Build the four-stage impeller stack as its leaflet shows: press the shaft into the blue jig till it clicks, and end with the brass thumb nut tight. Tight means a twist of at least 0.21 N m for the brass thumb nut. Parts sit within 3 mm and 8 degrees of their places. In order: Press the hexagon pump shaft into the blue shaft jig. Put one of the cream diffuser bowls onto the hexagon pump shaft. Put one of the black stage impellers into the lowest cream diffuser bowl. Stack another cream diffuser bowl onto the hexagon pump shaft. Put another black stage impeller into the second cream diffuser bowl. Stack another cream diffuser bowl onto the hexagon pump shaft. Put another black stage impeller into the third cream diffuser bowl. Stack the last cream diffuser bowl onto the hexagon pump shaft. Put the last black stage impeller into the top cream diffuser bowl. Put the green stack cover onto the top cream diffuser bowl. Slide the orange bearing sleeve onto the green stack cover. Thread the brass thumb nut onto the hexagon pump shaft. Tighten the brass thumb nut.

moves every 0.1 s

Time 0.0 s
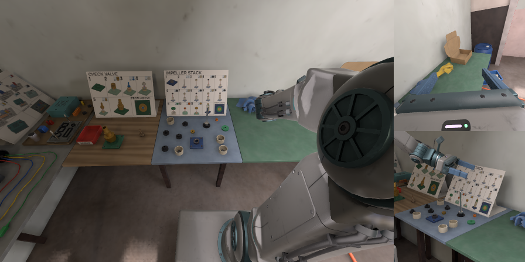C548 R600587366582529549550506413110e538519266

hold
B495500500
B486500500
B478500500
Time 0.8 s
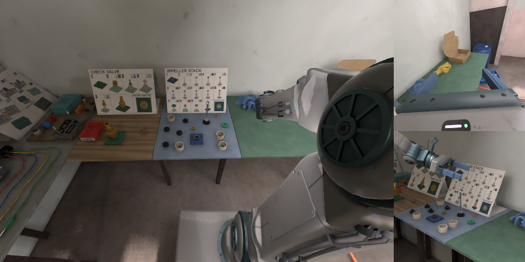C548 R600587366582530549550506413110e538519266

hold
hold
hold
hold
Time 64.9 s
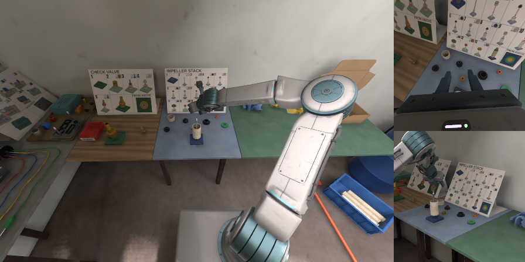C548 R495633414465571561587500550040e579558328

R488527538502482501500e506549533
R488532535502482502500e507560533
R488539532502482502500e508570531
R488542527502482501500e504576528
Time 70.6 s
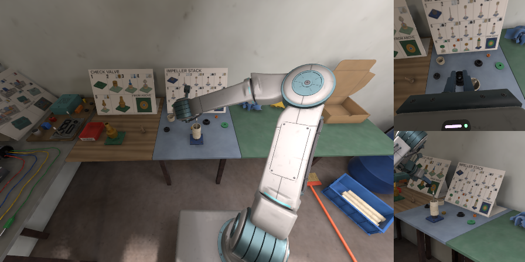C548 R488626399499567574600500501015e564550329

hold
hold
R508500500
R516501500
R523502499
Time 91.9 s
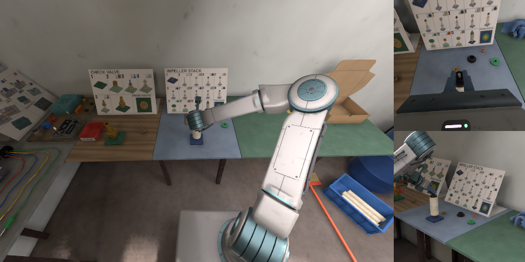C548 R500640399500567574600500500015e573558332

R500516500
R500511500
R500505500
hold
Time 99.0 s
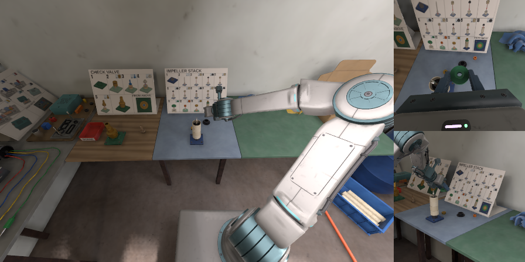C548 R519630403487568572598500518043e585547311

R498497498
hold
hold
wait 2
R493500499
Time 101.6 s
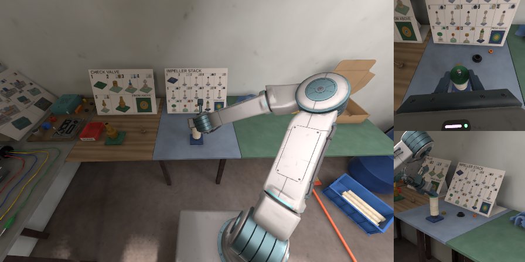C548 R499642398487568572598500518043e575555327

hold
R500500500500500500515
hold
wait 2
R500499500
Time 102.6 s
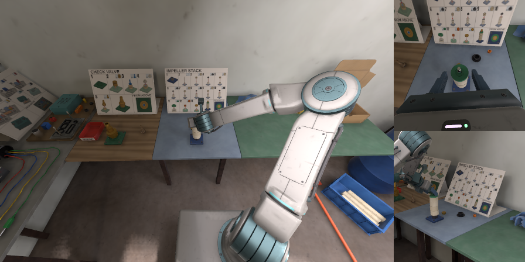C548 R500638394487568572598500518058e576551323

R506485481
R508490487
R516496499
R525501509
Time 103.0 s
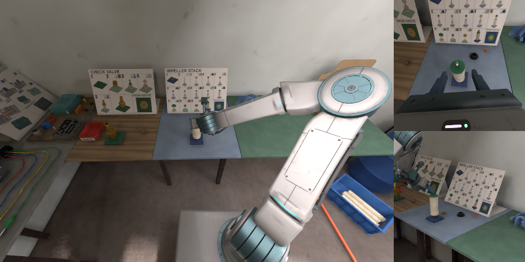C548 R504634389487568572598500518058e579546315

R532507521
R535513529e523517503
R532519535e522524511
R528522538500500500481
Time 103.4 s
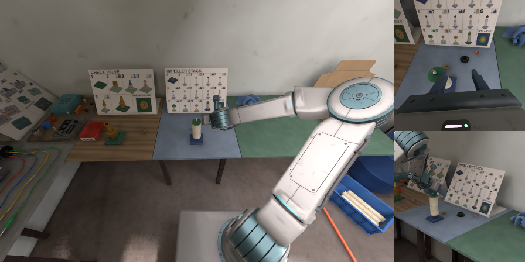C548 R516638398487568572598500518058e587552315

R521525540501501500500
R517526541
R515527541
R514527542
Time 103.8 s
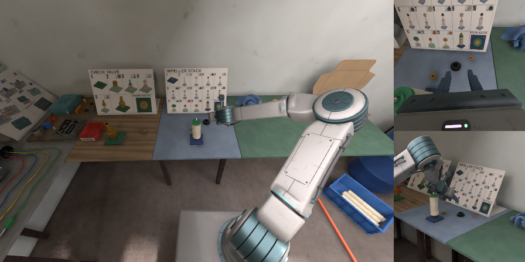C548 R526650417487568572598500517039e590564325

R513527542
R513527541501500501500
R514525537e499532519
R513522533501501500500e498528516
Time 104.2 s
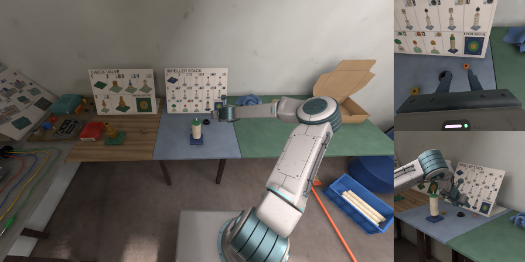C548 R531660432487567573598500518039e589577334

R509518526
R507514518
R504509511
R502506506
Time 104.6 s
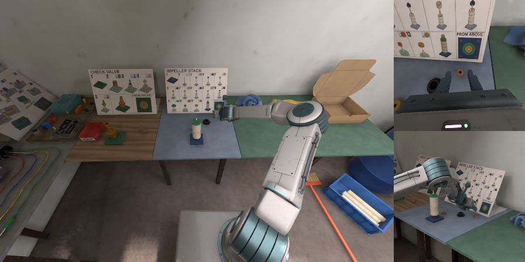C548 R536668443488567573599500517039e587584338

hold
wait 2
R500500500
hold
hold
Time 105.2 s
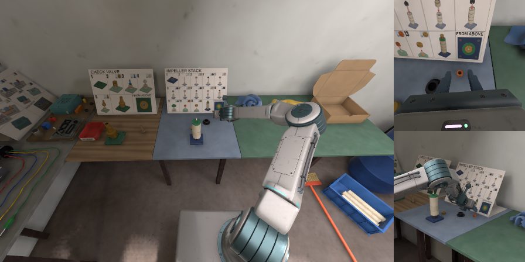C548 R535669443488567573599500517039e587585339

hold
R499505503
R499512507
R498519511
R498521512
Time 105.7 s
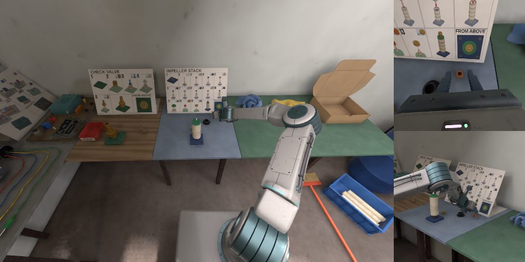C548 R535673446487567573599500517039e586589341

R498518510
R499512506
R500506503
R500501501
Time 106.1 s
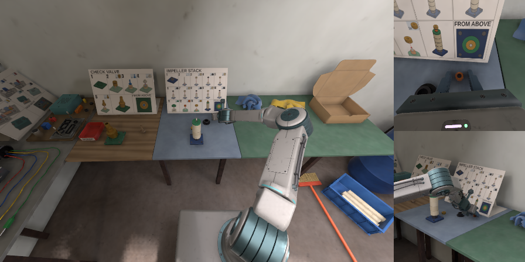C548 R535679449488567573599500517039e584594344

hold
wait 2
R500500500500500500460
hold
hold
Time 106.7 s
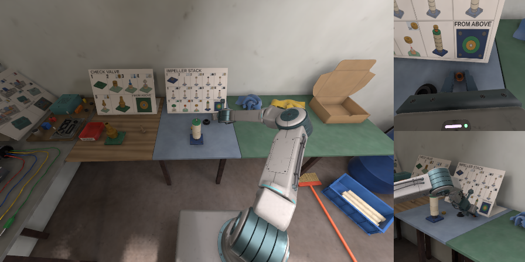C548 R534679449488567573599500517024e584594344

hold
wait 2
R500499500
R500498500
R500496499
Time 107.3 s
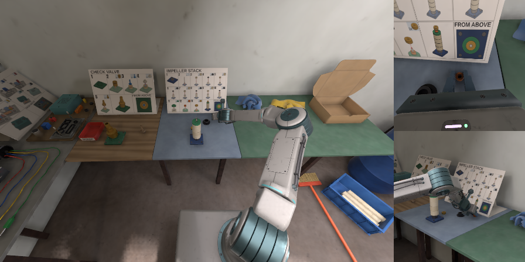C548 R534678449488567573599500517018e584594344

R499490498
R498484495
R494476486
R490471476
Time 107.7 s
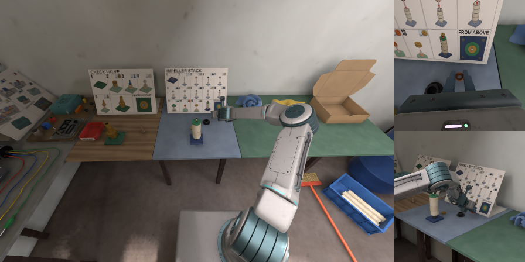C548 R533670445488567573599500517018e585588341

R486468468
R483468465499499500500
R483467464499498500500
R484467464500498500500e504469480
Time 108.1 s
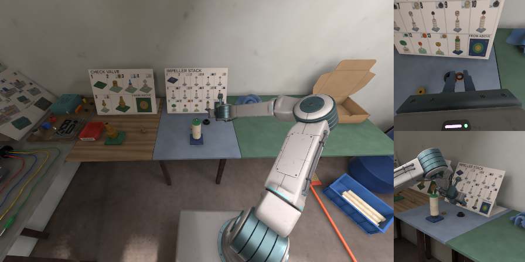C548 R526656430487567573598500518018e587574334

R484466464500498500500e502470479
R484466465
R483466465500499500500
R483466466500498500500
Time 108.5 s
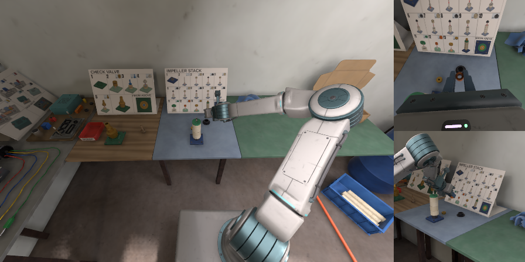C548 R520644417485567573598500520018e587561325

R486469469
R487473472
R489479478
R492484483499499500500
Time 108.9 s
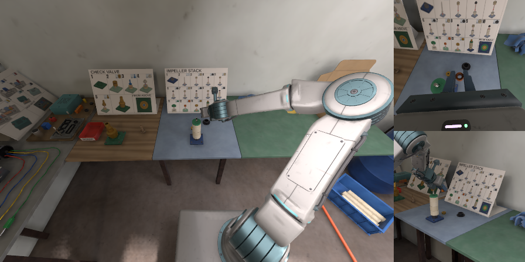C548 R514632405484567573598500521018e583549315

R495490489
R497494494
R498497498
hold
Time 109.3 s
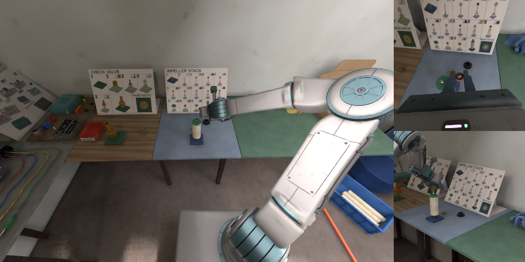C548 R513629402484567572598500522018e581545312

hold
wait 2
R495500498
R489500497
R481501495501500500500e494504511
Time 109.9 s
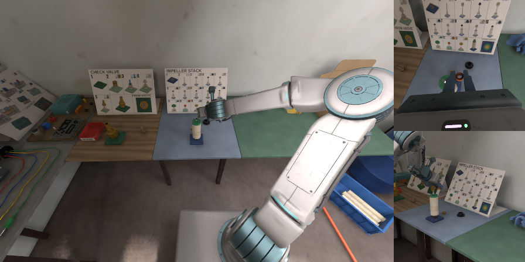C548 R510629401484567572598500522018e580545313

R476502494e491505514
R476503495e489504514
R480503496
R487504497
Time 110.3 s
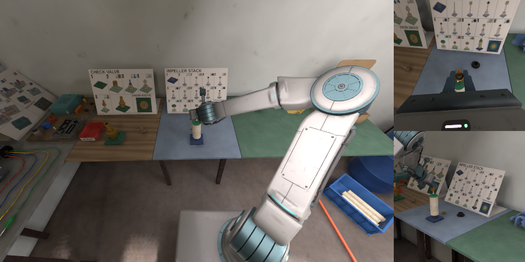C548 R500630399484567573598500522018e576547318

R493505498
R497505499
R499505500
R500506500
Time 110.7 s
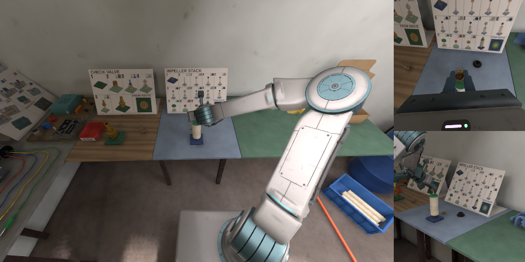C548 R499632399484567573598500522018e575548320

R501507500
R501510500
R500514500
R500514500
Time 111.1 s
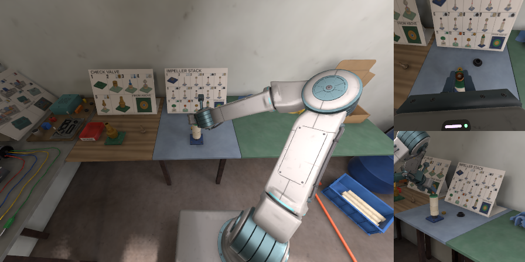C548 R499637399484567573598500522018e576551323

R500511500
hold
R500502500
R500501500
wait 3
R500500500500500500514
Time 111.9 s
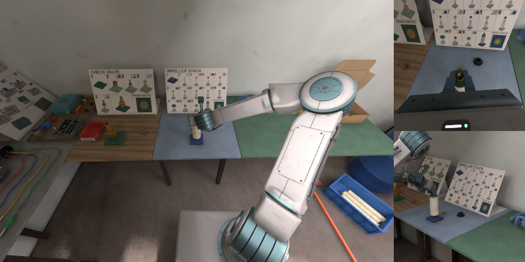C548 R499639399484566573598500522018e576553325

R500500500500500500512
hold
hold
R500499499
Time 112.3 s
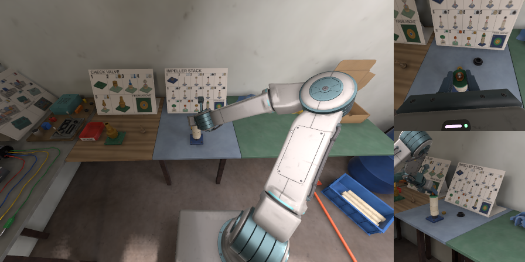C548 R499639399484566573598500522030e576553325

R501495496
R502489491
R504484483
R505481477e503481475
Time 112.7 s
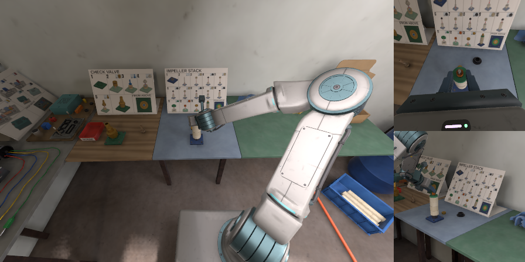C548 R500634394484566573598500522030e576549320

R504481479e502482475
R502483487
R498488502
R495495516499500499517
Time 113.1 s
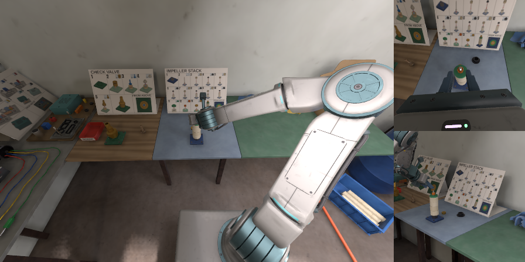C548 R501628391484566573598500522033e576542312

R494504530494497496500e487505516
R496513539488494492500e485511525
R498520543484491488500e486522536
R498526542481488487500e490536545
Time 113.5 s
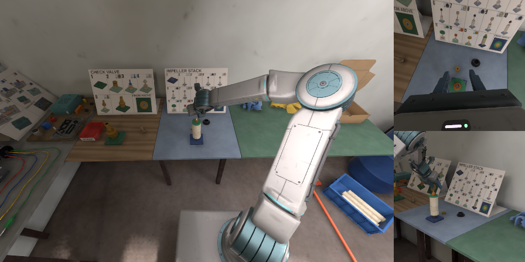C548 R499633405486578561595493530047e570548323

R498532538478486487500e491549550
R498537533477485487500e485557551
R496542526477484487500e476559548
R494544519477483489500
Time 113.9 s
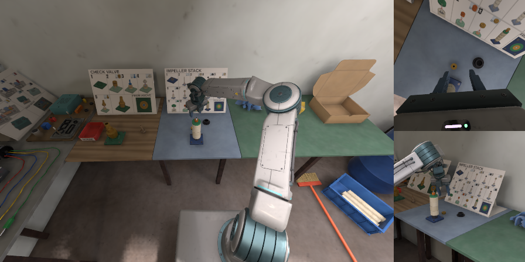C548 R497651420494597524583491555047e564570344

R494543509480485492500
R494540500484488494500
R494531496489492495500
R495523495493495497500
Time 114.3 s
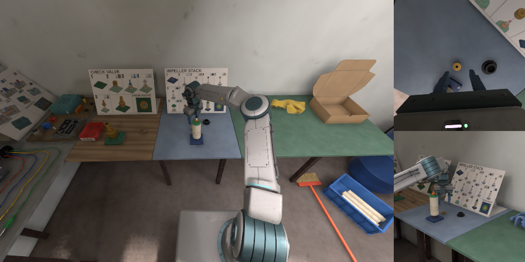C548 R495666420500600502572499569047e552588354

R497514497
R499507500
R499503500
hold
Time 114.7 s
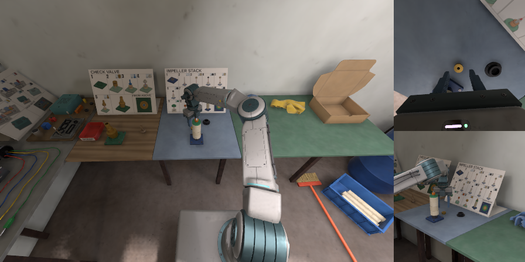C548 R494669419500600500572500570047e551591355

R500500500
hold
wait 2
R500506500
R499513499
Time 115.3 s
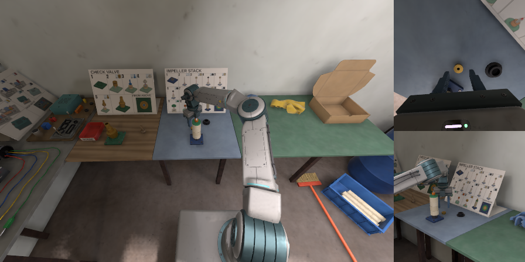C548 R494671420500600501572500570047e551591355

R499520499
R499523499499500500500
R500519500
R500513500
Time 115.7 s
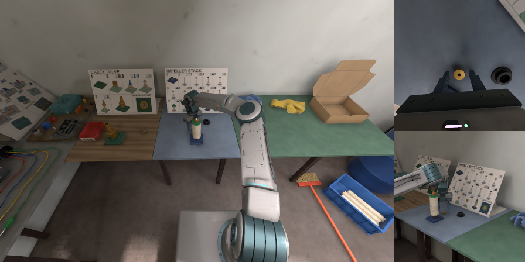C548 R494679419500600499572501570047e550596356

R500506500
hold
R500500500
hold
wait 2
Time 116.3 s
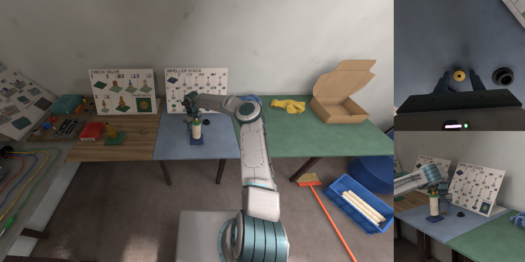C548 R493680419500600500572500570047e550596356

R500500500500500500460
R500500500500500500460
R500500500500500500470
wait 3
R500499500
R500497500
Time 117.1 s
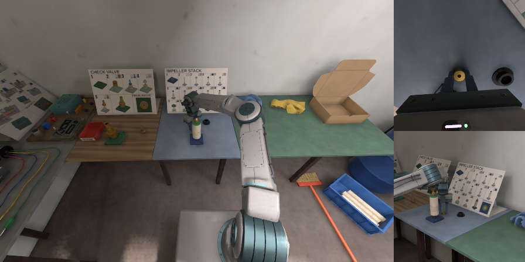C548 R493680419500600500572500570025e550596356

R500493500
R499486501
R497477503500493500500
R494467505500482499500
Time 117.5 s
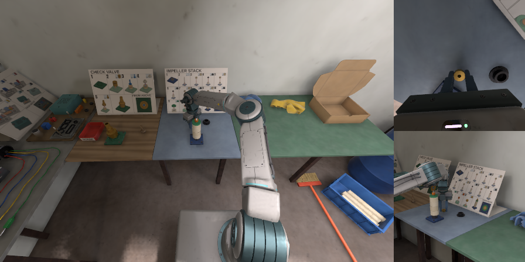C548 R493675420500600500569500572025e549594356

R493464505500469499500
R494466502500456500500
R497469499500448500500
R500471496500445500500
